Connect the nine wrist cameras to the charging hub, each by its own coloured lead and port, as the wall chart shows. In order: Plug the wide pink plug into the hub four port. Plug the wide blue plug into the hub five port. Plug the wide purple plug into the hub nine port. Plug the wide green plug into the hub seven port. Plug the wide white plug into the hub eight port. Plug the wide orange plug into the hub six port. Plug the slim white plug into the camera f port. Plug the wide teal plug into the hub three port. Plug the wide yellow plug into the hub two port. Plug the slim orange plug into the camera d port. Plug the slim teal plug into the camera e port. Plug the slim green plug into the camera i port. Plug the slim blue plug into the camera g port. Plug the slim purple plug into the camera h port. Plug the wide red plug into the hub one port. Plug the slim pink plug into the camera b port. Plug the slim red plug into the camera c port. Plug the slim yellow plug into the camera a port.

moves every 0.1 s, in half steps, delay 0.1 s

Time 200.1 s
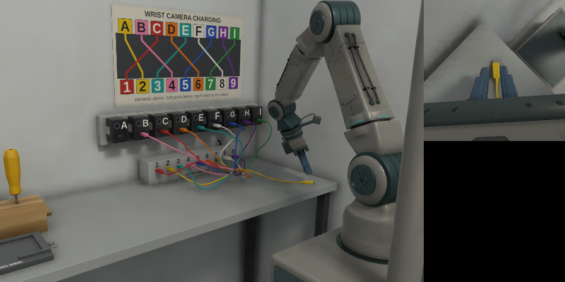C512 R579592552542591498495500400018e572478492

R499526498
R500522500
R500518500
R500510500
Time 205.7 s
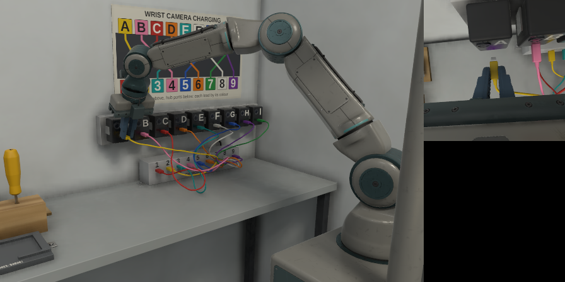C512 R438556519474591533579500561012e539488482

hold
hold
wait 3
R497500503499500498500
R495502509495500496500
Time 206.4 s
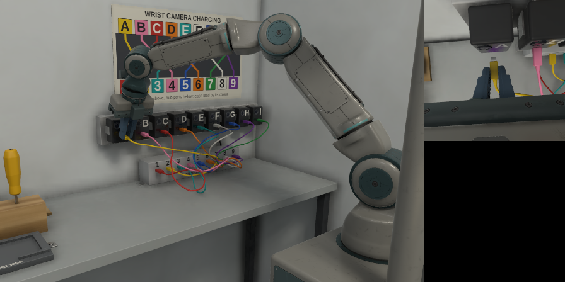C512 R438556520473591533579500562012e539489482

R492502512
R490500514
R488498511
R488498513
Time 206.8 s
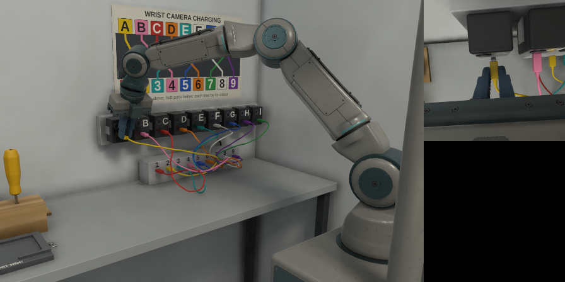C512 R436557522475592531579501562012e536492484

R487498517
R484498520
hold
hold
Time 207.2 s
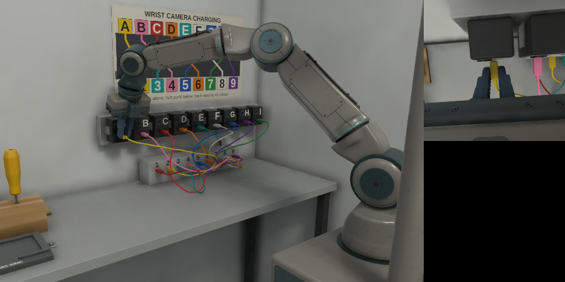C512 R435557523477593530579500562012e534494485

R495498505
R501500498
R502500494
hold
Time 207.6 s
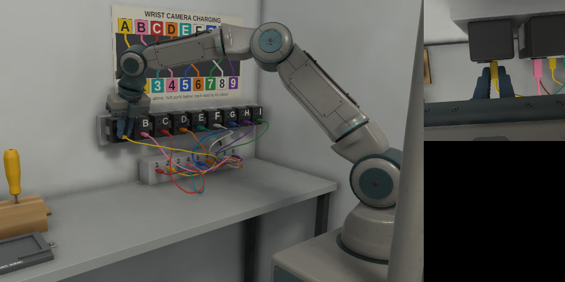C512 R435557523475592531579501562012e536492484

R503498497
hold
R502498499501500498510
R503498497501500498507
hold
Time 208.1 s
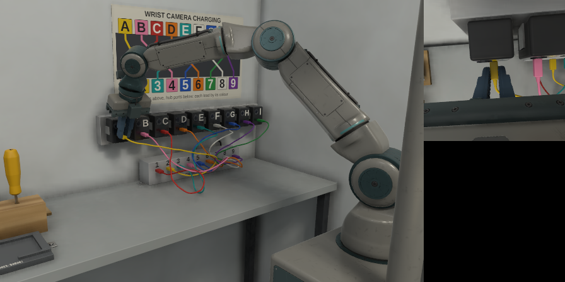C512 R436557523475592532578500562019e536492484

hold
R500498500
R504482495
R510464488500500500540
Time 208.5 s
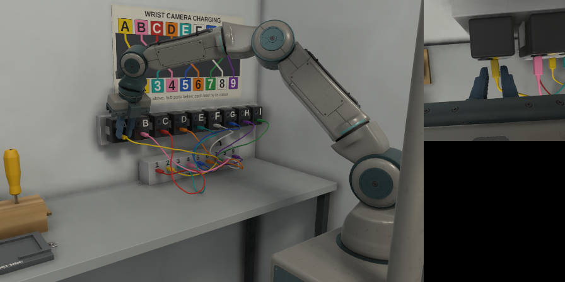C512 R436556522475592532579500562019e536491484

R522444473501500502540
R535436458502500501540
R547436443500500500540
R553446432500500500533
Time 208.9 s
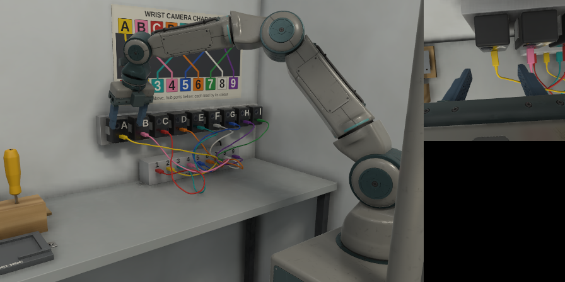C512 R441545516474591532578500562091e544483478

R558470427
R561494426502500501500e561458459
R554524434
R544540448
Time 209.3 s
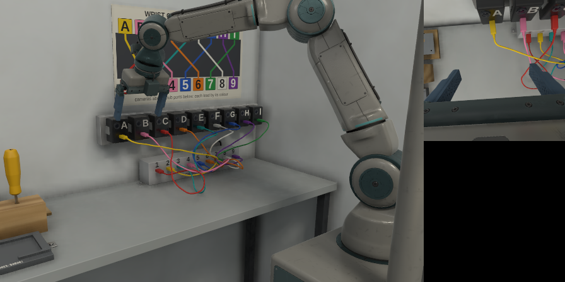C512 R453540500474591533578500562109e557474469

R530532461
R520512474
R510500486500500500500
hold
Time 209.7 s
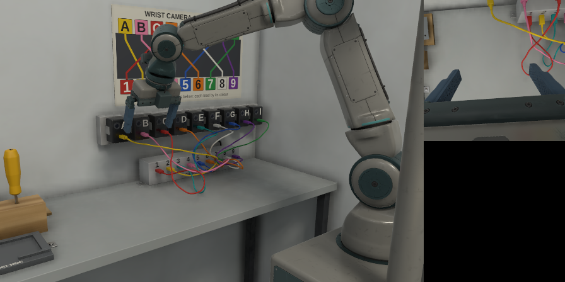C512 R459545493474591533578500562109e561472465

R500500500
hold
hold
hold
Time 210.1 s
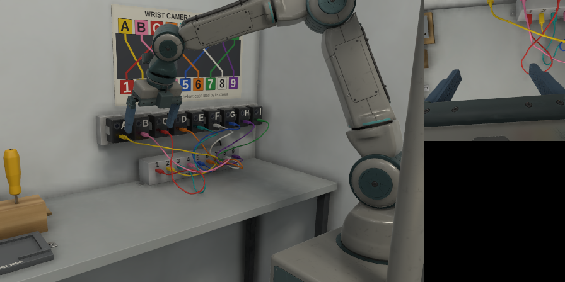C512 R459545493474591534578500562109e561472465

hold
hold
hold
hold
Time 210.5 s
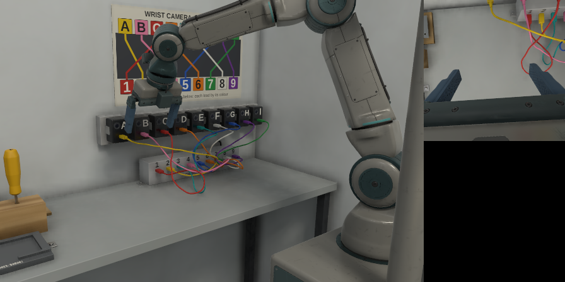C512 R459545493474591533578500562109e561472465

hold
hold
hold
hold
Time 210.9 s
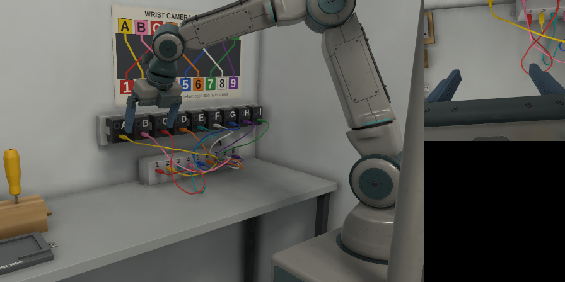C512 R459545493474591533578500562109e561472465

done
